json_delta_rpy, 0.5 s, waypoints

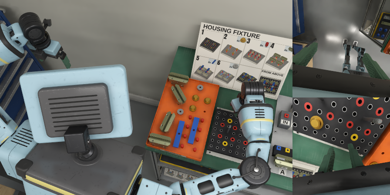R 561 -461 86, 0 0 -100, -61 79 0, 33. L 413 292 362, 0 0 -100, 0 -100 0, 110. Base. Camera -37 -343 1294, 40 22 -89, 35 -93 -8

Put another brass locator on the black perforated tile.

{"right": {"position": {"x": 39.0, "y": 147.3, "z": -11.2}, "rotation": {"roll": -0.4, "pitch": 0.1, "yaw": 7.6}, "grip": 0.32}, "left": {"position": {"x": 0.1, "y": 0.3, "z": -0.4}, "rotation": {"roll": 0.0, "pitch": 0.1, "yaw": 0.0}}, "base": {"forward": 0.0, "left": 0.2, "turn_left": 0.0}}
